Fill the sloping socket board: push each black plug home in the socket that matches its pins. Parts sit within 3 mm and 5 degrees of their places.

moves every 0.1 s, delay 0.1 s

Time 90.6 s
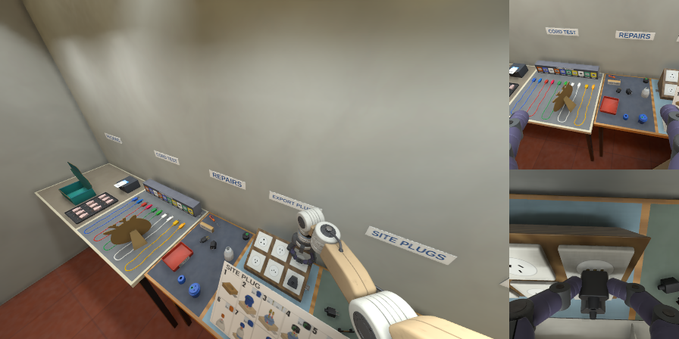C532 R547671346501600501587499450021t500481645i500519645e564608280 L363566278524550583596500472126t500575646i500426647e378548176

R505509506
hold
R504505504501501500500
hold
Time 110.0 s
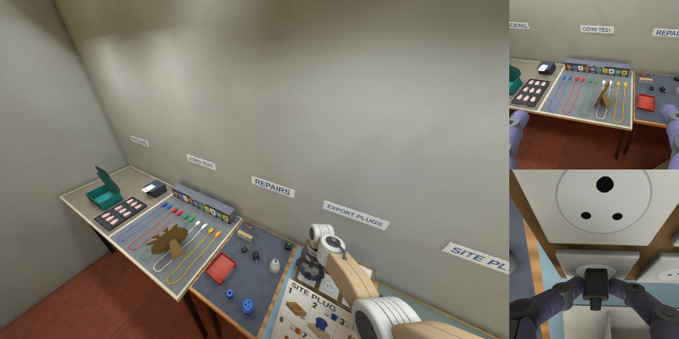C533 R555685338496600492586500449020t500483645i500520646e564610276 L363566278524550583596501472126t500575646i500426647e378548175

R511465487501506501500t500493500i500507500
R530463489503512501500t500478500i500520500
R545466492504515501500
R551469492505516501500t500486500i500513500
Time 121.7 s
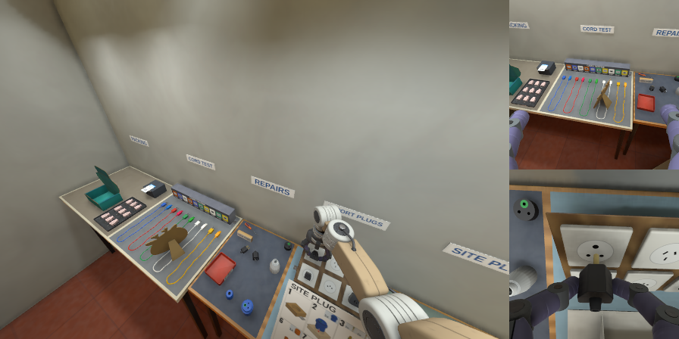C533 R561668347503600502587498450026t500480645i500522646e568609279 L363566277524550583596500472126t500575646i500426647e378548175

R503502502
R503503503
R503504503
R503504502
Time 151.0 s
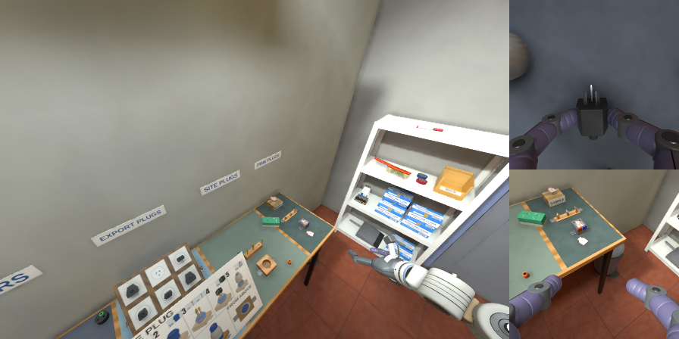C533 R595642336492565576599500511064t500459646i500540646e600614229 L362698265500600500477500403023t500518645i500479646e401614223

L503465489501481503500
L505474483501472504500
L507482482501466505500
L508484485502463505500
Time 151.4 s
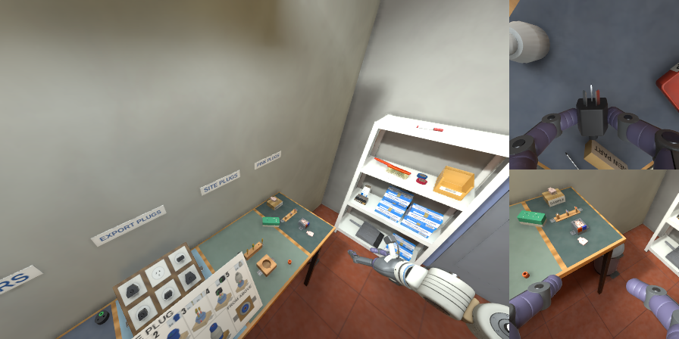C533 R595642336492565576599500511064t500459646i500540646e599614229 L363684261495600502507502400023t500518645i500479646e415619225

L508480491504463506500
L509470500506463507500
L511463508506464507500
L511470508506465507500
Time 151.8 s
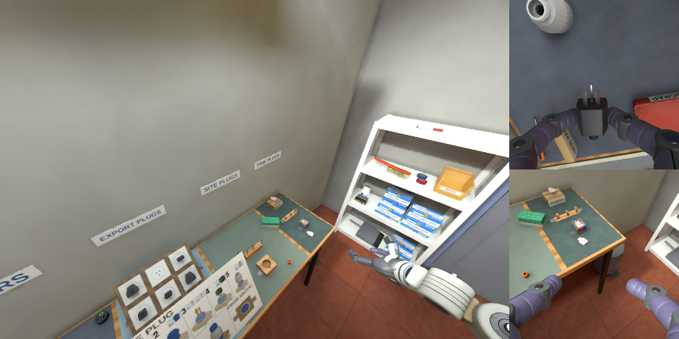C533 R595642336492564576599500511064t500459646i500540646e599614229 L365677259487599503551509414023t500518645i500479646e426620227

L511483503505464506500
L510498494505463504500
L508509490504463502500
L507518492504463499500
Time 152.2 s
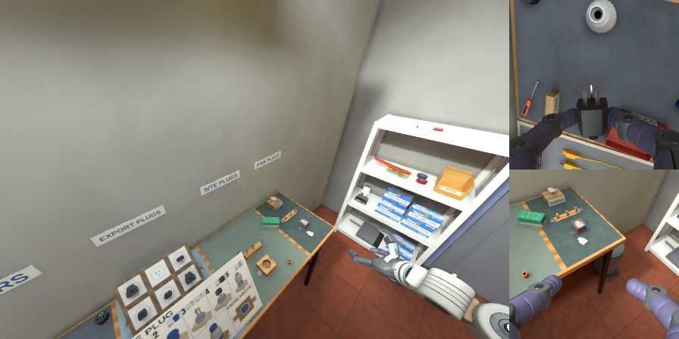C533 R595642336492564576599500511064t500459646i500540646e599614229 L370669259477597500588521457023t500518645i500479646e432620218

L506522498504463496500
L504525507505464492500
L503526513506466489500
L502529518507470489500
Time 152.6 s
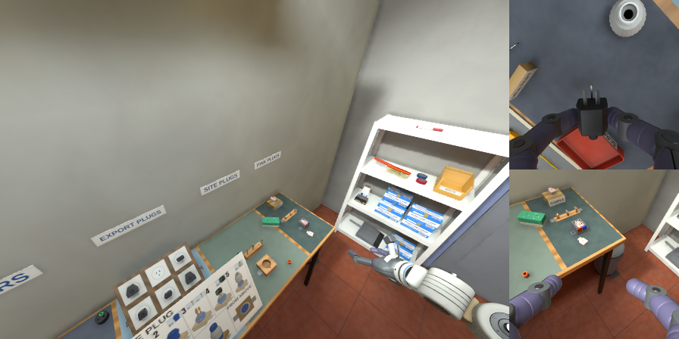C533 R595642336492564576599500511064t500459646i500540646e599614229 L372679260486599495599514508023t500518645i500479646e428620219

L502533518506476489500
L501535511504485493500
L500533504502494497500
L500525499
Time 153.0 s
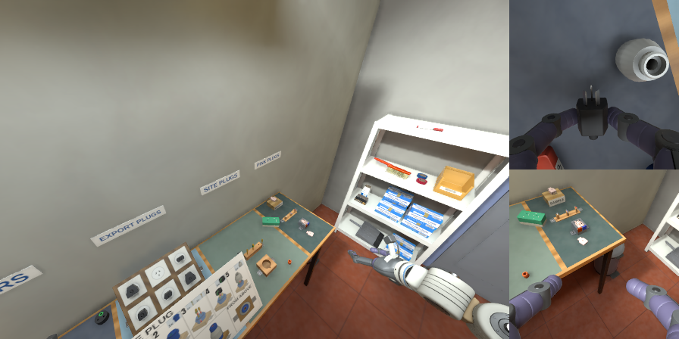C533 R595642336492565576599500511064t500459646i500540646e599614229 L374693266500600499593500537023t500518645i500479646e423620225

L500516499
L500508499
hold
hold
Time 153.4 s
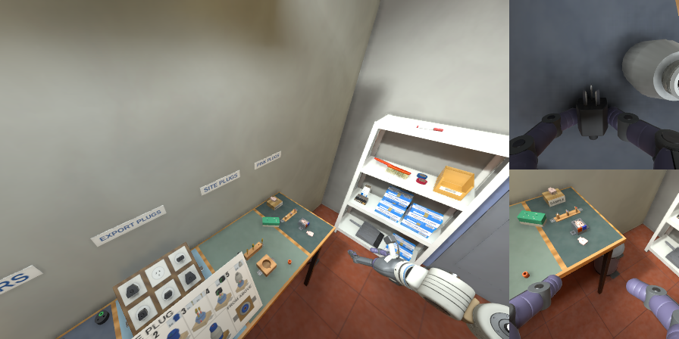C533 R595642336492564576599500511064t500459646i500540646e599614229 L373700266500600500593500537023t500518645i500479646e421620224

hold
Lt500476489i500537481
L500498500501500500500t500492497i500514496
L501497499508500503500t500501500i500499500
L501496498515500506500t500503500i500497500
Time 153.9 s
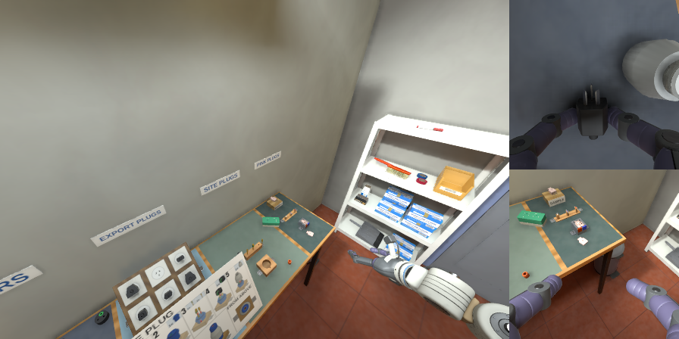C533 R595642336492565576599500511064t500459646i500540646e599614229 L373700266499600504593500537026t500520645i500478647e423620223

L502495495522500509500t500504500i500496500e533501480
L502496494527500511500t500510500i500492499e533499479
L502498494529500512500i500493500
L502500495530500512500t500506501
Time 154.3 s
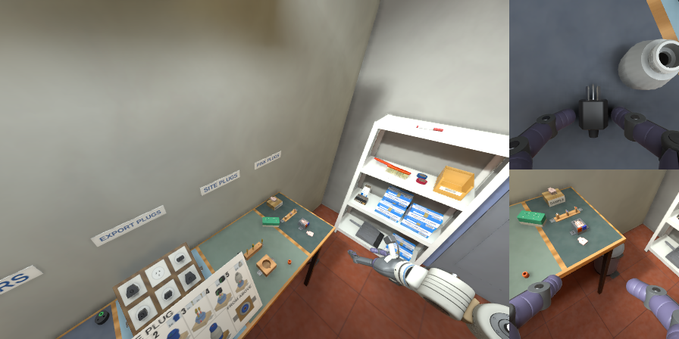C533 R595643336492564576599500511064t500459646i500540646e599614229 L373699266487594533593500537039t500528645i500472646e433620218

L502503495529500511500
L502504495528500511500
L501504497523500509500
L500503497517500507500
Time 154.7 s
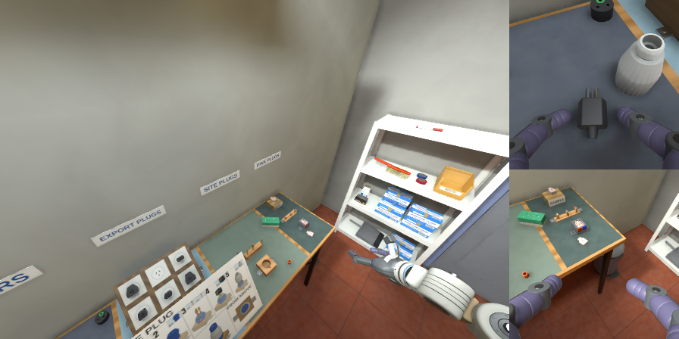C533 R594643336492564576599500511064t500459646i500540646e599614229 L374700265473568568593500537046t500531646i500469647e436619210

L499501499510500504500
hold
hold
hold
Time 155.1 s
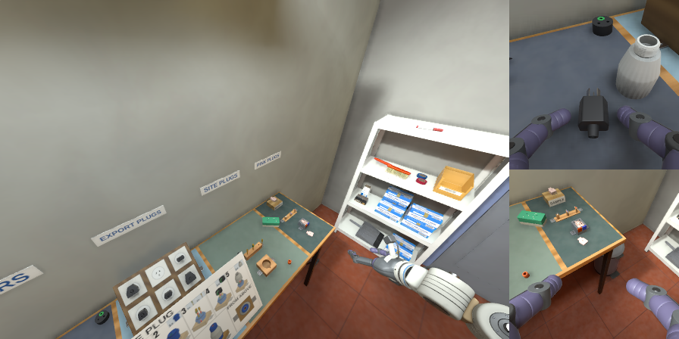C533 R595643336492564576599500511064t500459646i500540646e599614229 L374700265470561573593500537046t500531646i500469647e433619208

L500501500500501500500t500495500i500505500
L499501500500502500500
L499501500500502500500t500495500i500505500
Lt500495500i500505500
Lt500495500i500505500
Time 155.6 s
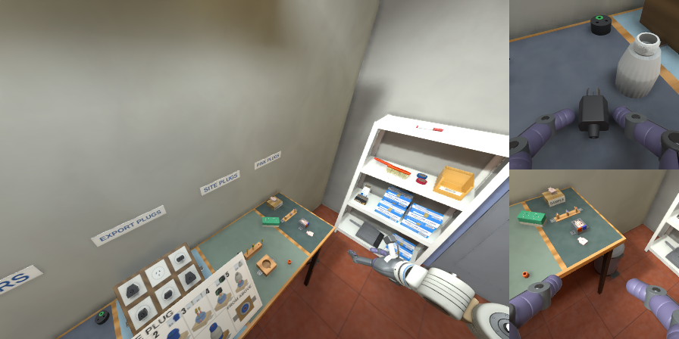C533 R595643336492564576599500511064t500459646i500540646e599614229 L374701265472561574594500535035t500526646i500474647e431619208

Lt500495500i500505500
Lt500495500i500505500
Lt500494498i500508498
Lt500482492i500527488
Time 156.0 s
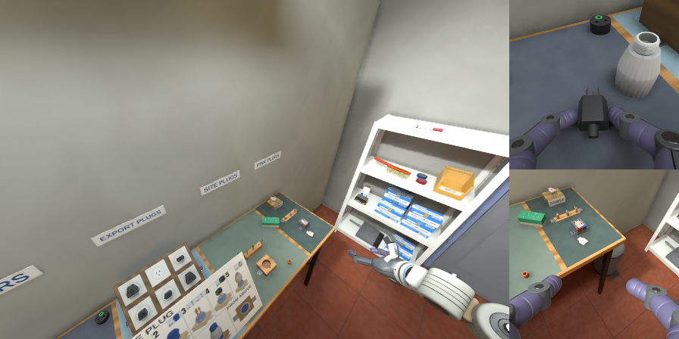C533 R595643336492564576599500511064t500459646i500540646e599614229 L374701265472561574594500535026t500521646i500478647e431619208

Lt500471485i500541476
Lt500469482i500546471
Lt500469483
hold
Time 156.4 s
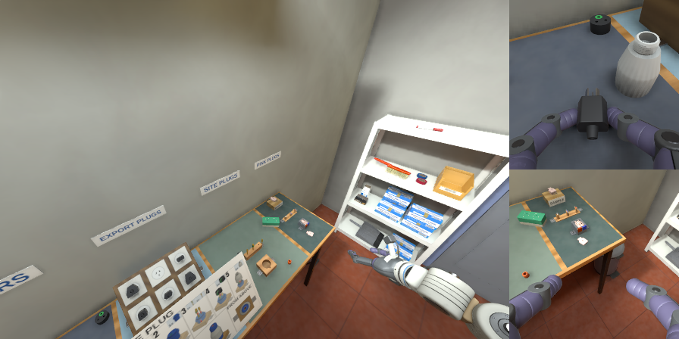C533 R595643336492564576599500511064t500459646i500540646e599614229 L374701265472561574594500535023t500518645i500479646e431619208

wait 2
L500499500e498498492
Le497497487
Le496496486
L500492499
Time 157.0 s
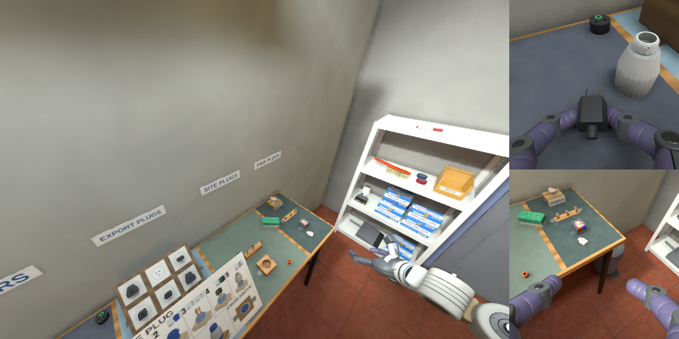C533 R595643336492564576599500511064t500459646i500540646e599614229 L374701265472561574594500535023t500518645i500479646e430618206

L500479499e513496486
L502464503499500500500
L505452507497499499500
L509448514494498498500
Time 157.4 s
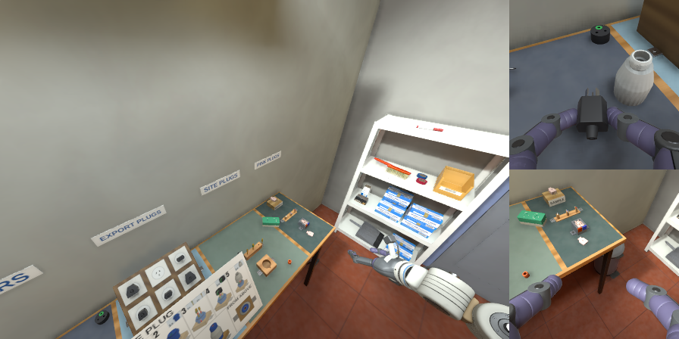C533 R595642336492564576599500511064t500459646i500540646e599614229 L374693266472562573594500535023t500518645i500479646e435617200

L513448523491497496500e525496502
L516451531490496496500e512498501
L519454536489495495500e497500499
L522459538488495494500e487505509
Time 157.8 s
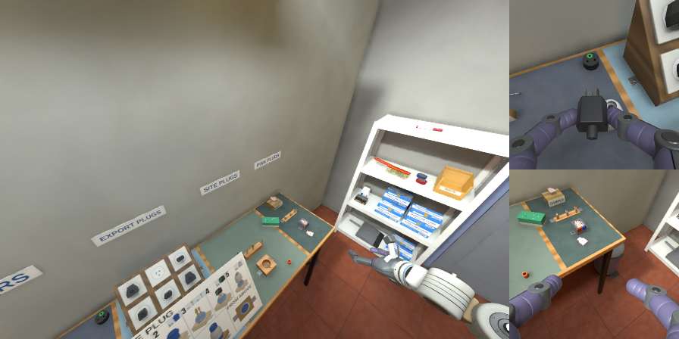C533 R594643336492564576599500511064t500459646i500540646e599614229 L380671276472573562592501540023t500518645i500479646e444615199

L525463540487494494500e489511530
L526468544486493493500e481513538
L530476546486492492500e459511537
L533485546486492491500
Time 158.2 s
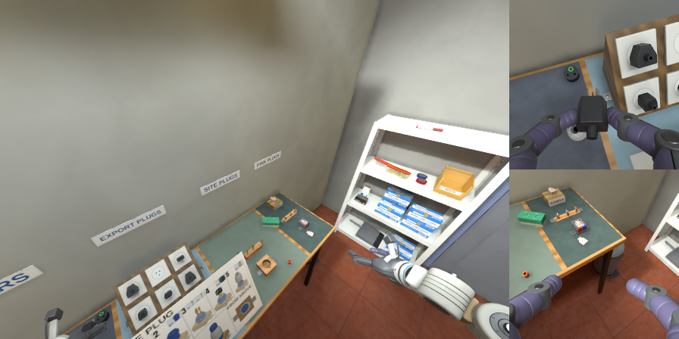C533 R594643336492564576599500511064t500459646i500540646e599614229 L389658291474584547588500547023t500518645i500479646e440619209

L534494545486492491500
L534501546487492492500
L535508546487491492500
L533514545488491492500
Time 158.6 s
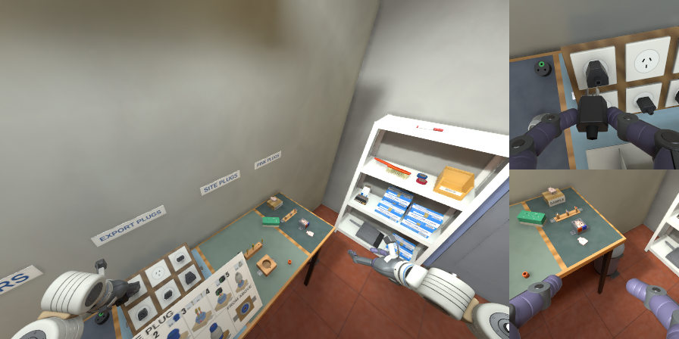C533 R595642336492565576599500511064t500459646i500540646e599614229 L405656312481595525581501559023t500518645i500479646e422619237

L530519541489492492500
L520521535490494492500
L505520524491497491500
L497516514494499492500
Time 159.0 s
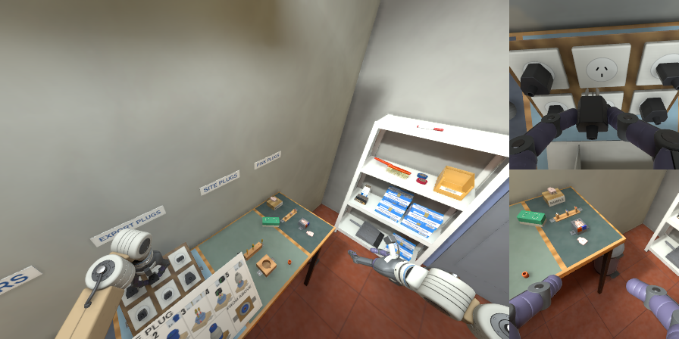C533 R594643335492565576599500511064t500459646i500540646e599614228 L415663326488599508574504567023t500518645i500479646e423614254

L497508505497500495500
hold
hold
hold
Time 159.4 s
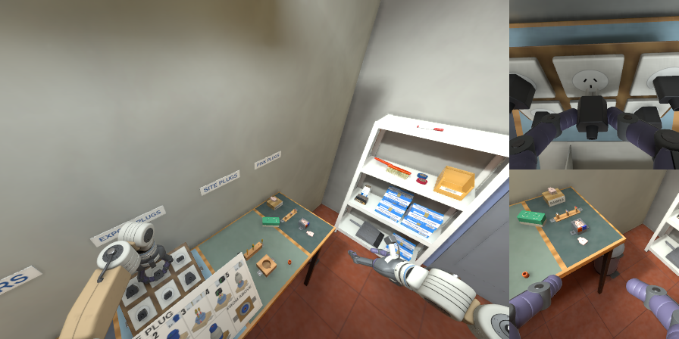C533 R595643335492565576599500511064t500459646i500540646e599614228 L414667329495600501574503567023t500518645i500479646e424610261

L499500499
L497501500
L495502501
L495503502
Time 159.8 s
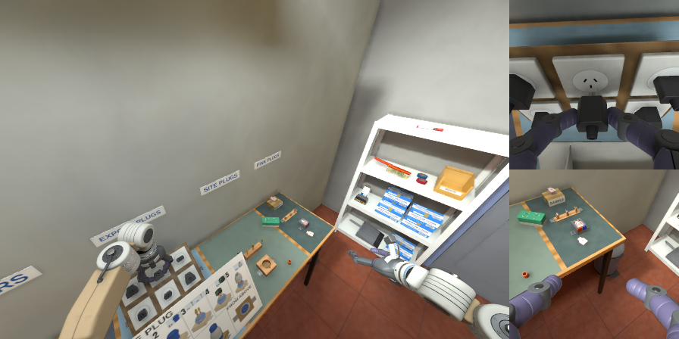C533 R595643335492565576599500511064t500459646i500540646e599614228 L414668330495600502574502567023t500518645i500479646e423610261

L496503502
L497503502
L498502501
L499501500
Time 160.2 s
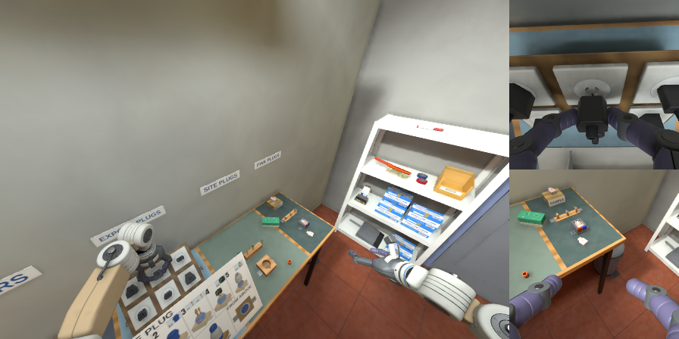C533 R595643335492564576599500511064t500459646i500540646e599614228 L412670331495600502574502567023t500518645i500479646e423609263

hold
hold
L498502501
L497504503
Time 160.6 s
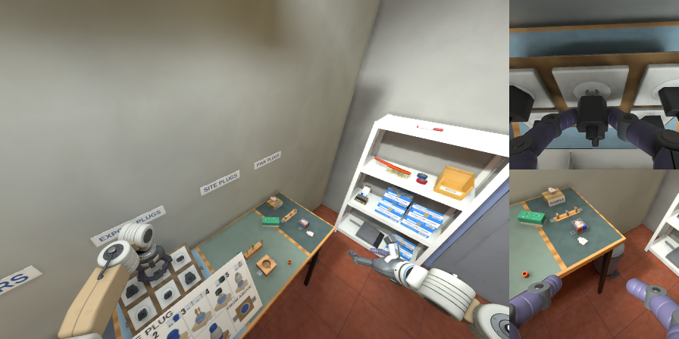C533 R595643335492564576599500511064t500459646i500540646e599614228 L412670331495600502574502567023t500518645i500479646e422608263

L496505504
L495506504
L495507504
L494507505t500471485i500546471
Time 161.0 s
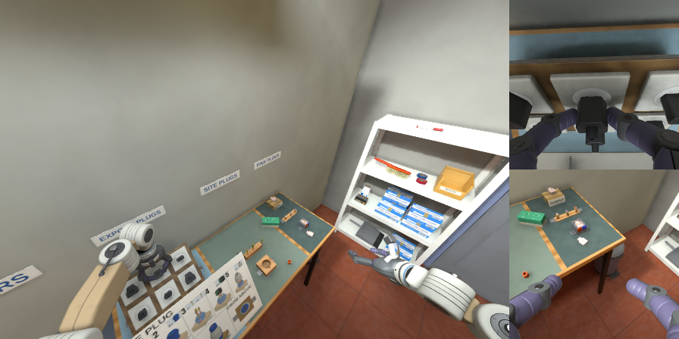C533 R594643336492564576599500511064t500459646i500540646e599614229 L411672333495600501574503567023t500518645i500479646e421607266

L495505504
Lt500470484i500546473
hold
hold
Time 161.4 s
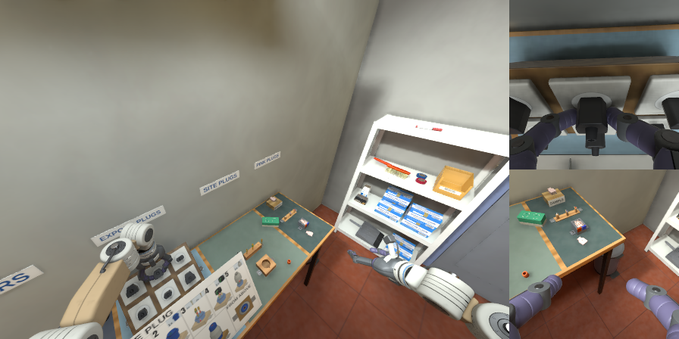C532 R594643336492564576599500511064t500459646i500540646e598614230 L410673334495600501574503567022t500518644i500479646e420606267

L498502501t500484494i500526490
L500498499501500501500t500501500i500501500
L505487494503500503500t500502500i500498500
L509476491508501504500t500504500i500497500
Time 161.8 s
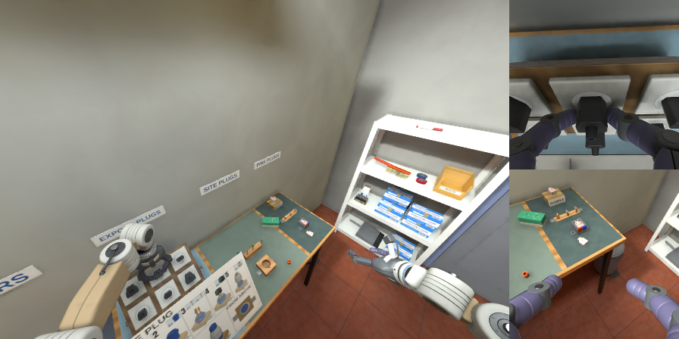C533 R594643336492565576599500511064t500459646i500540646e599614228 L411671332493600503574503567027t500520645i500476647e422608263

L506472499519505502500t500511500i500491500
L501474511528508499500t500523501i500478500
L504472522528508500500t500525501i500477500
L513467526522505503500i500484500
